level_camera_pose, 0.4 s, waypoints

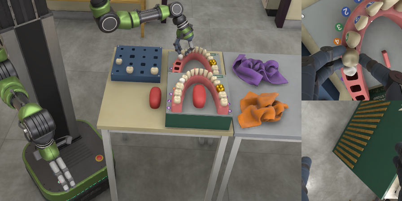R -290 990 610, 33 85 -41, 53 -53 -67, 126, tips 0 -75 146, 12 74 147, -12 74 147. L 182 1076 1434, 1 100 0, 85 -1 -53, 17, tips 0 17 145, 12 -17 146, -12 -17 147. Base. Camera 1153, 1 71 70, 100 -1 0
R428748403533585459553447433126t500500500i500500500m500500500 L546769608501600500585499447017t500500500i500500500m500500500 B500500500

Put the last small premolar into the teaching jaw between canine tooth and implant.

R427748402533585459553447433126 L545775608501600500585499447002t500487495i500510497m500512496
